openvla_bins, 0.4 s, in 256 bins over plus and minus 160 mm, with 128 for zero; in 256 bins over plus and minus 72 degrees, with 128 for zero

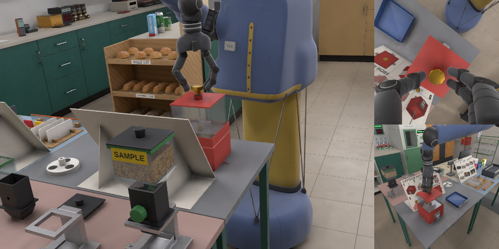R 33 -134 1366, 9 93 36, 99 -11 4, 48, tips 0 -36 176, 15 34 178, -15 35 178. Base. Camera 654, -9 -93 -36

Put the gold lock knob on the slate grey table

128 128 128 131 167 144 41 128 137 128 128 119 128 128 118 128 128 128 128
